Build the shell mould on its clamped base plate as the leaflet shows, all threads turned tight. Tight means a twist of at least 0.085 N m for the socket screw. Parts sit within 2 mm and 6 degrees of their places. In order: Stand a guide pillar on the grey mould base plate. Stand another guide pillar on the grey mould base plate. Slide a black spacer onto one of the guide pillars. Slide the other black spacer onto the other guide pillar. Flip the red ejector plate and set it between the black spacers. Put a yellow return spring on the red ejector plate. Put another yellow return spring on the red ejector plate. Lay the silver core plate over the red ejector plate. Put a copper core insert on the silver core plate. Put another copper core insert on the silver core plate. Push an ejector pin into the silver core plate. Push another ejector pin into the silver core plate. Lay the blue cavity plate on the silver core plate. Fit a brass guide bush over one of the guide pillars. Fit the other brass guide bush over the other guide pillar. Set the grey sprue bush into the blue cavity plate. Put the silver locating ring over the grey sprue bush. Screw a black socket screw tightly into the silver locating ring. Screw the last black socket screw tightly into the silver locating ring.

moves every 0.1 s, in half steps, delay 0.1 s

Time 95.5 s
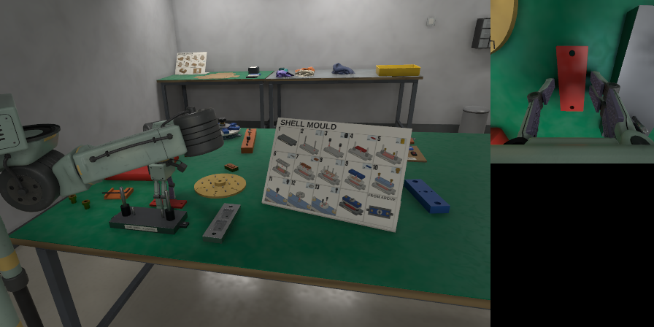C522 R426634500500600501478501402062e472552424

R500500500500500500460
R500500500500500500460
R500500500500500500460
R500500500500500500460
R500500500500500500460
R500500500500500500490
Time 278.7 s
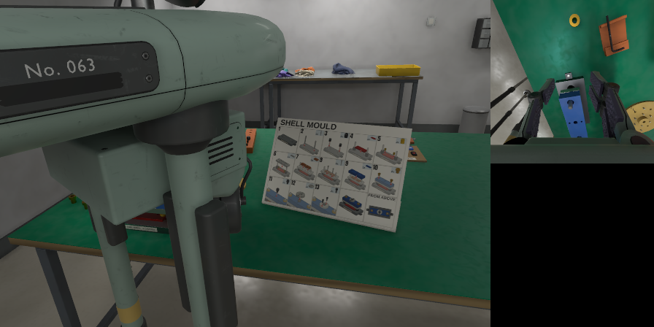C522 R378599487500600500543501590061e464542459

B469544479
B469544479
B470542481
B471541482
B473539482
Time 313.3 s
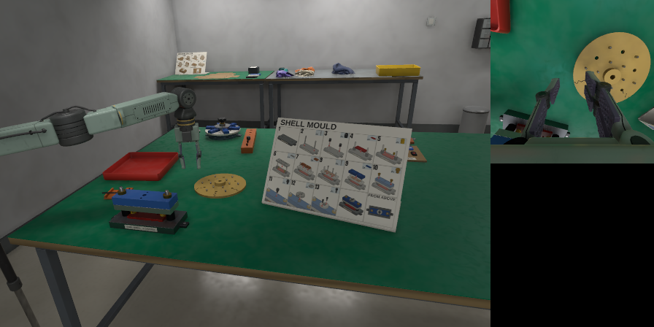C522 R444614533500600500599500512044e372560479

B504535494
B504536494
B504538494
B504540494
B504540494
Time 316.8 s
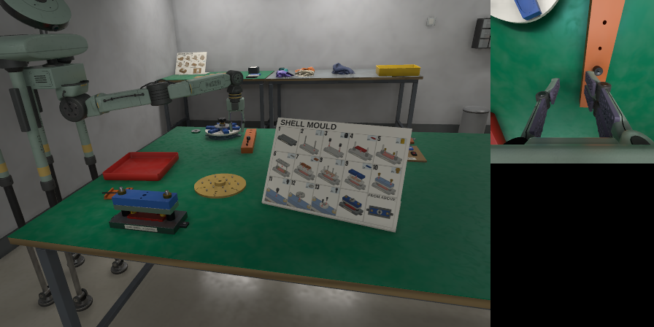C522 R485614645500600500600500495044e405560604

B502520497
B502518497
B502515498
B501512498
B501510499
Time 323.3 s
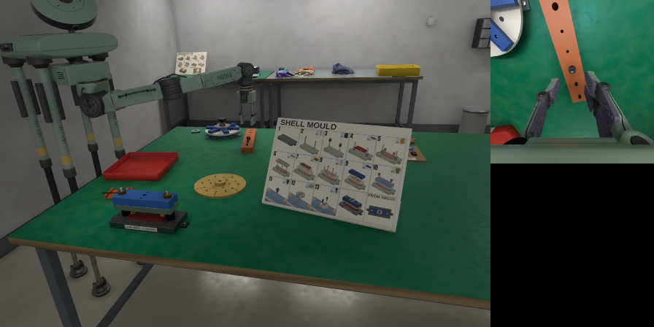C522 R498606645500600500594500465044e418555605

R502538501
R501560503
R501572503
R501564503502498501500
R499546502
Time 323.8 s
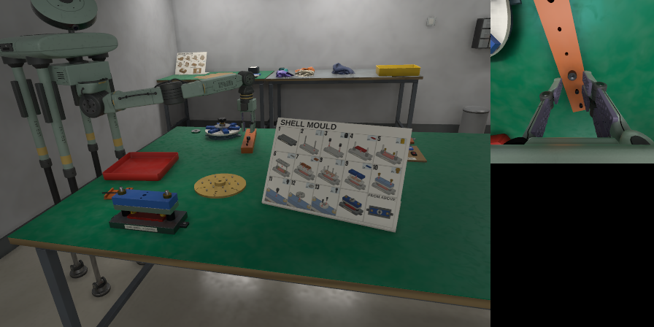C522 R499618646500600500594500465035e419561604

R500524500
R500510500
hold
hold
R500500500500500500465
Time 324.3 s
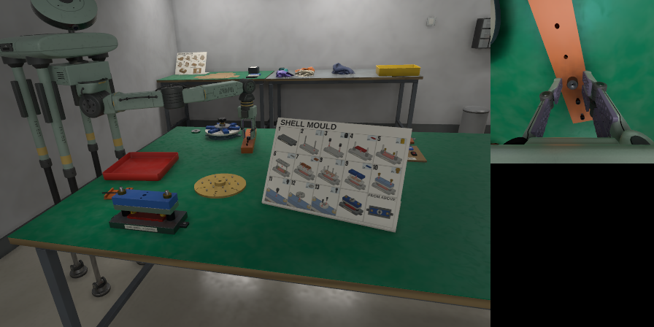C522 R499624646500600500594500465035e419564603

hold
hold
hold
hold
hold
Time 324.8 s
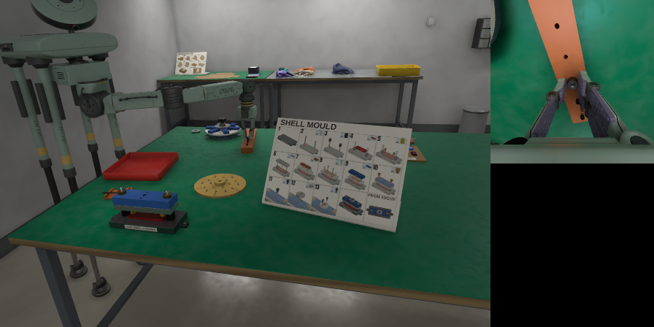C522 R499624646500600500594500465018e419564603

hold
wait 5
R500498500
hold
hold
hold
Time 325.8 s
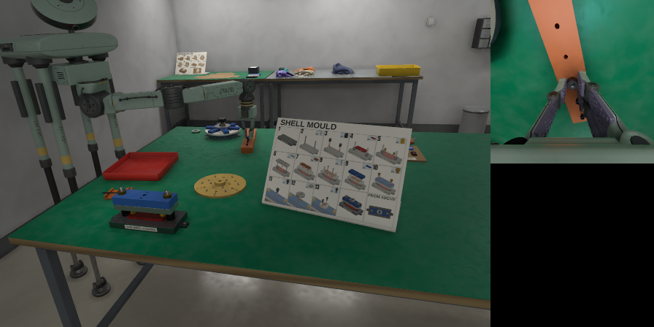C522 R499624646500600500594500465018e419564603

R500488500
R500476500
R498462499
R496452495
R487450473
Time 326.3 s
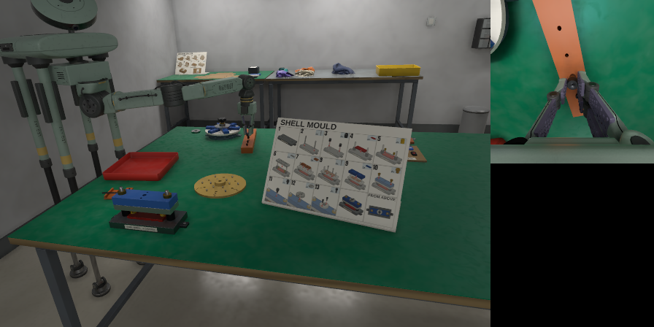C522 R498618646500600500594500465018e419562603

R477456449
R466464423500500500500
R459476408
R451482392499498502500
R446486385501498503500
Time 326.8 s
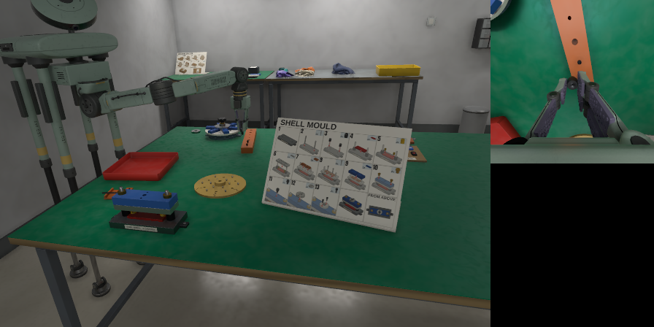C522 R490608628501600500594499466018e414556584

R444488379501498503500
R446488380501496503500
R445488378
R444490379500498500500
R444490379499498502500
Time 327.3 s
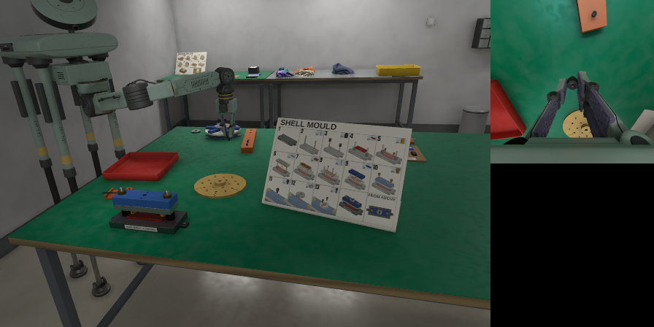C522 R475605596500600500595500468018e397553557

R446490380499496502500
R448490381
R446490380499498502500
R445490382499498502500
R446490380500496500500e429508460
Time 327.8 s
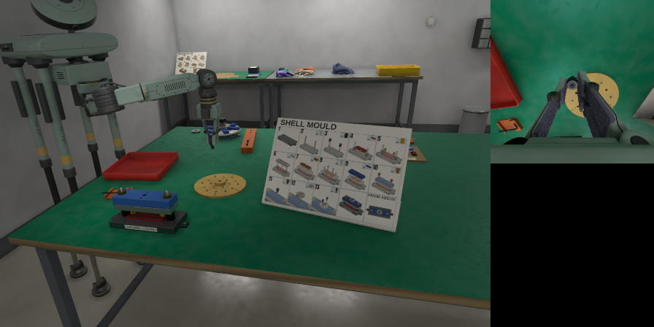C522 R460602563500600500596500471018e376552539

R446490380
R444492379499498502500
R444490379499498502500
R447490383500498500500
R445490382500498500500
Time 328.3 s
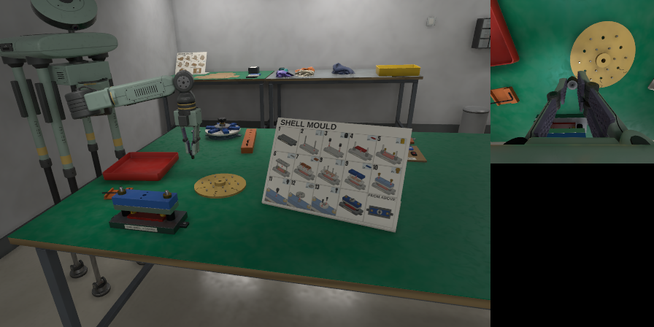C522 R444600530500600500596500473018e357553530

R444490379
R444490379497498501500
R447492383497496501500
R449492388
R455492398
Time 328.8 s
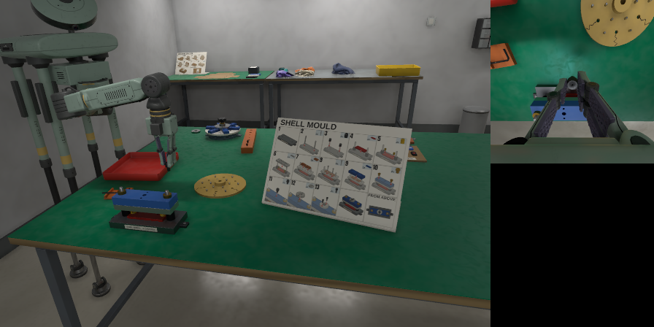C522 R429597498500600501597500476018e346553527

R459492408
R465494422
R470496437
R477496449
R486496463
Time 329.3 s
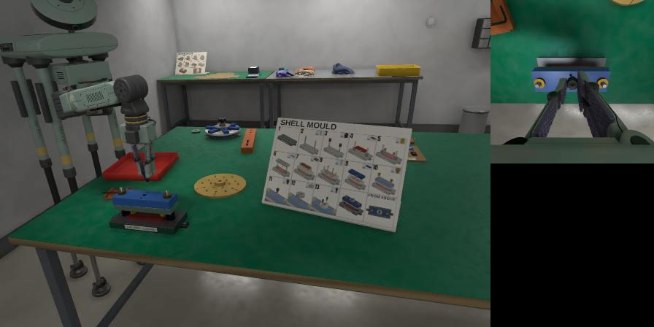C522 R419596476500600500597500476018e346552528

R491498475
hold
R499500497
hold
hold
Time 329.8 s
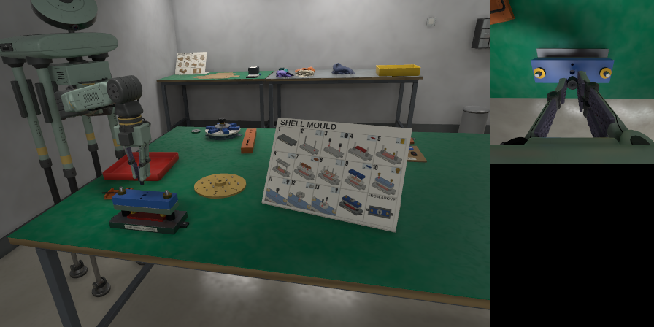C522 R417595472500600500597500476018e349552528

R500500500
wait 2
R500512500
R500526500
R500536500
R499536502
R499530502501500498500
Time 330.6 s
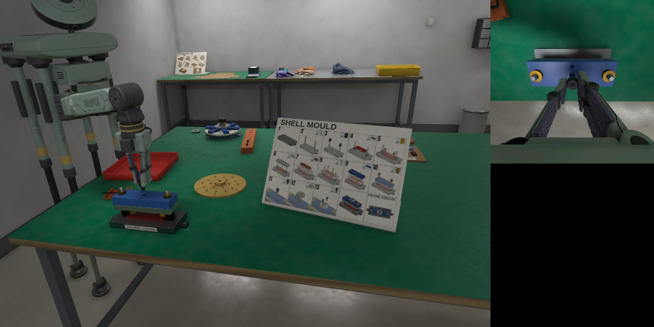C522 R417601472500600500597500476018e348554528

R500522500
R500512500
hold
hold
hold
R500506500
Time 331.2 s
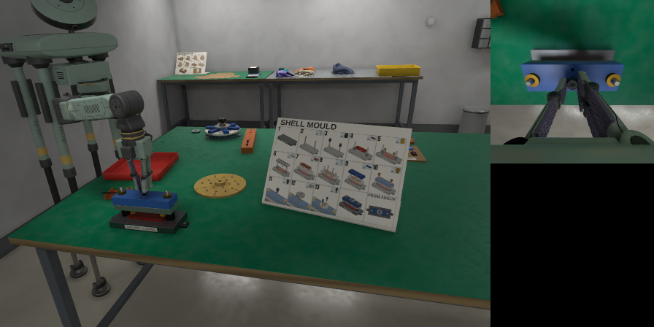C522 R417605472500600500597500476018e346557527

R500514500
R500518500
R500514500
R500508500
hold
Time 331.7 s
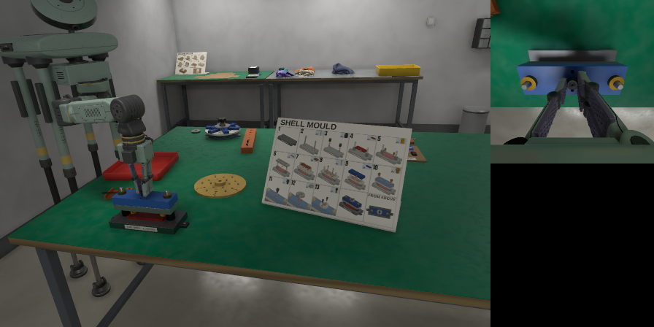C522 R417608472500600500597500476018e345559526

hold
R500504500502500501514
hold
hold
R500498500
hold
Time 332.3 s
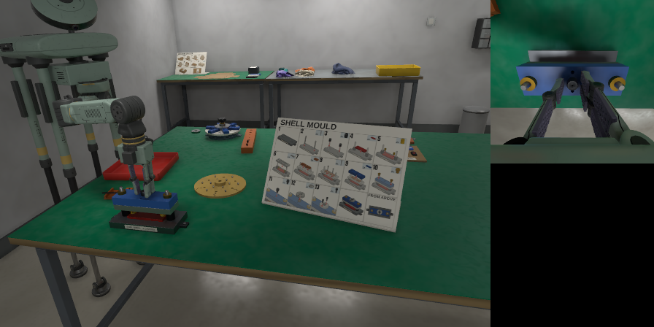C522 R417609472500600501597500476032e346559527

hold
hold
hold
R500490500
R501476503
R501468523498500499540
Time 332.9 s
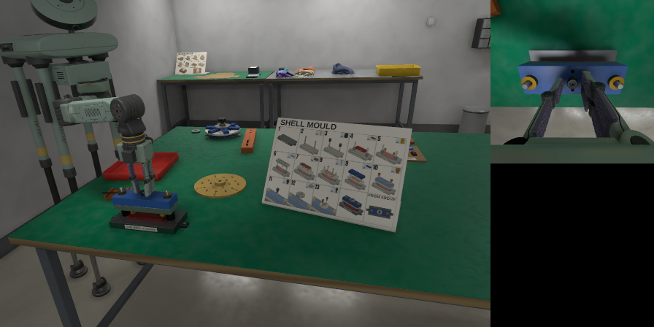C522 R417607472500600501597500476032e346558527

R501468557500500500540
R499476590500498500540
R500488611500498500540
R500498627502498501540e450504496
R500506632502500501532e463510496
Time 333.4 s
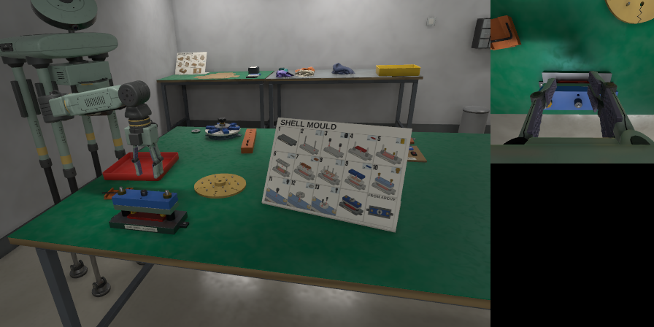C522 R417601493500600499597499477060e335555526

R501510630502500501500
R500508627
R499510629504498500500
R499510629
R501510630502498501500
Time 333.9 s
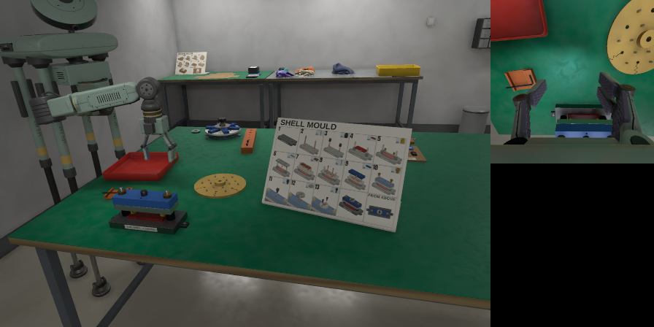C522 R417603528500600499598500478087e328556525

R503510631502498501500
R503510626
R501510630502498501500
R502510628
R500510627503498499500
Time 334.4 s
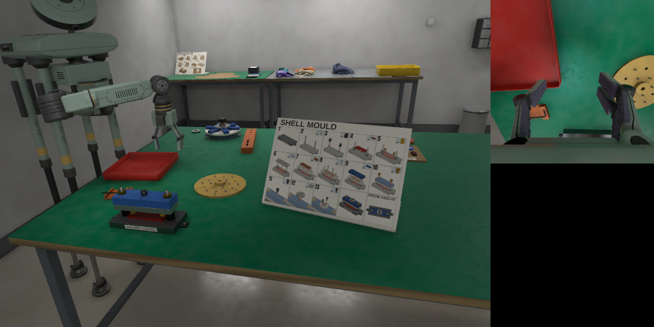C522 R418606563500600499598500479087e335554526

R500510627
R501510625502498501500
R503510626502496501500
R503510631
R501510625
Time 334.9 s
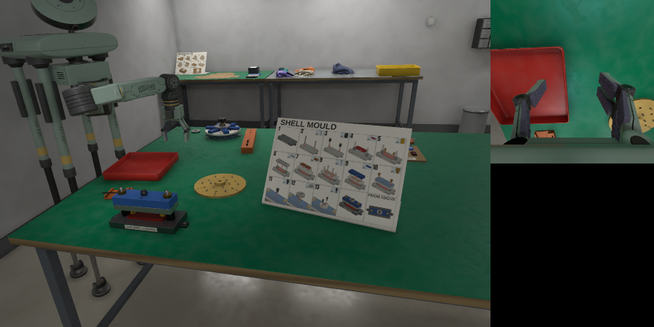C522 R418609598500600499598500482087e355551530

R501508625503498499500
R502508628
R503510626
R502510628502498501500e602496584
R501510625e596500592
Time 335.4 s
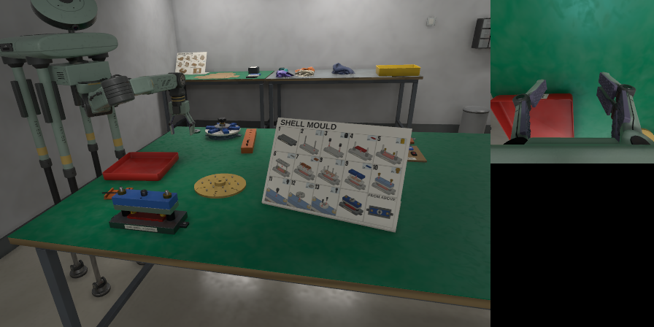C522 R419611632500600500598500483087e383546546

R501510625501498498500e588500599
R503510626e578498608
R502510628503498499500
R503508626
R502508628
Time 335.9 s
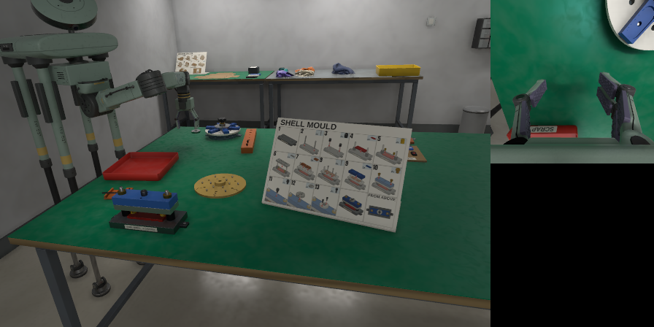C522 R419614667500600500599500484087e407546574

R502510628501498498500
R503510622
R503510613
R502508598
R503506588
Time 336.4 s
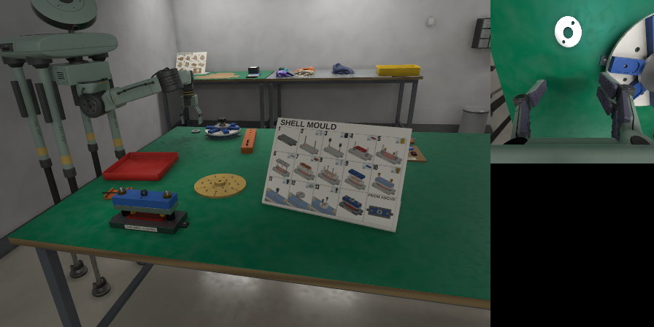C522 R419617699500600499599500485087e417547607

R504504573
R503506558
R503504545
R503502533
R501500519
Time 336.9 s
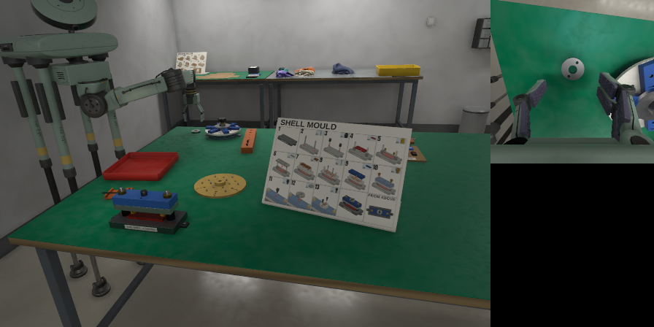C522 R420618717500600500599500485087e417550626

hold
hold
hold
hold
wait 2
R500516500499500502482
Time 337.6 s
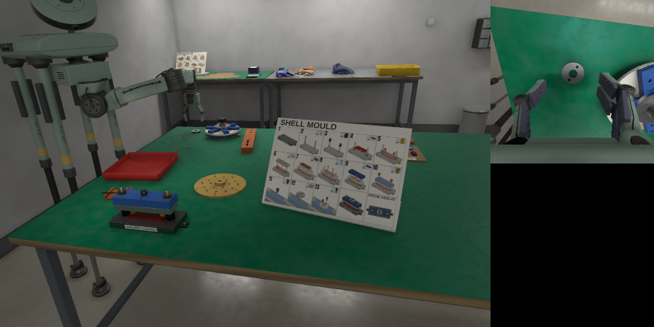C522 R420618718500600500599500485087e417550628

R503534499
R503552499
R501560498
R501554498
R501540498
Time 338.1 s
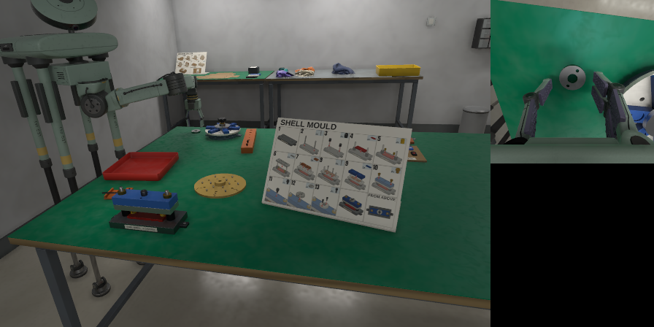C522 R420628718499600500599501485069e418555628

R500522500
R500510500
hold
R500500500
R500500500500500500460
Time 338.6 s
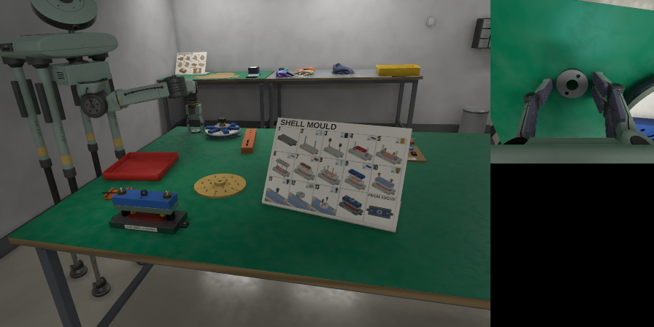C522 R420634718499600500599500485069e418558628

R500500500500500500460
R500500500500500500460
R500500500500500500460
R500500500500500500460
R500500500500500500490
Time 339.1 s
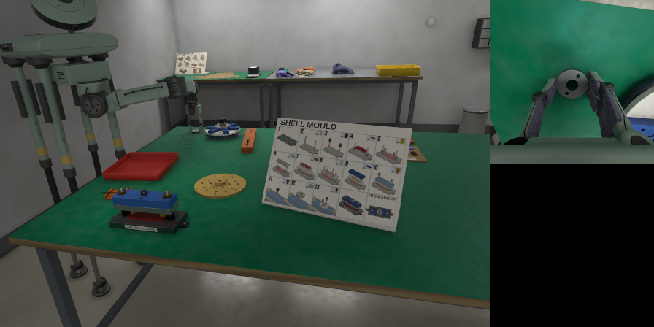C522 R420634718500600500599500485053e418558628

R500500500500500500490
R500500500500500500490
hold
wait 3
R500482500
R500462496
